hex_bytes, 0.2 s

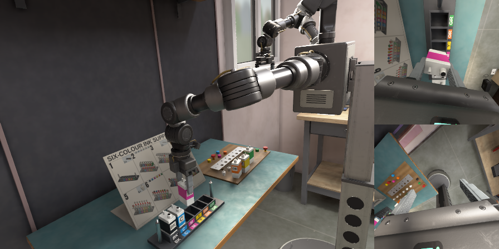R 481 175 1512, 0 100 0, 89 0 46, 110. L -53 459 757, 0 100 0, 57 0 -82, 51. Base. Camera 606, -3 28 96, 100 10 0

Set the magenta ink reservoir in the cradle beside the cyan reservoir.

80080080080080080000075085F8A880181169D9B0800800800
